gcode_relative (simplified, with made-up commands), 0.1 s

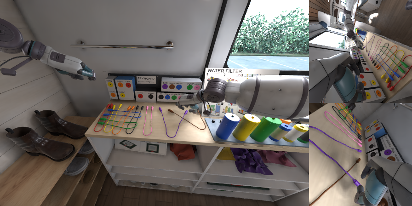R 785 -212 26, 35 -24 -91, 55 84 -1, 14, tips 25 34 133, 26 82 135, 9 54 93. L 756 336 254, 65 -6 -76, 8 100 0, 14, tips 24 -34 133, 26 -83 135, 9 -54 93. Base. Head 0 35. Camera 263 0 455, 81 0 -58, 0 -100 0

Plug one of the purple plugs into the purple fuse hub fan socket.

T1 G91 G1 X-0.7 Y-0.1 Z-4.6 A1.7 B2.8 C0.1 S13.8
T2 G91 G1 X0.0 Y0.0 Z0.0 A0.0 B0.0 C0.0 S13.9
